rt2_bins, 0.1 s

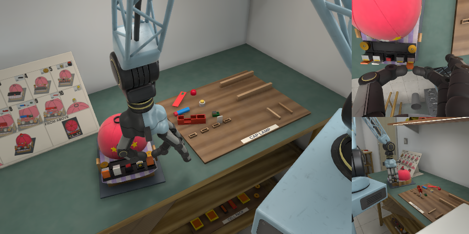R 503 197 100, 1 1 -100, -50 -87 -1, 11, tips 0 -19 159, 30 96 176, 0 15 160, -30 96 176. Camera 77 481 656, 56 -52 -64, -71 -70 -6

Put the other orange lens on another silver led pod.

0 128 128 126 128 128 128 255 128 128 128 128 128 128 128 128 128 128 128 128
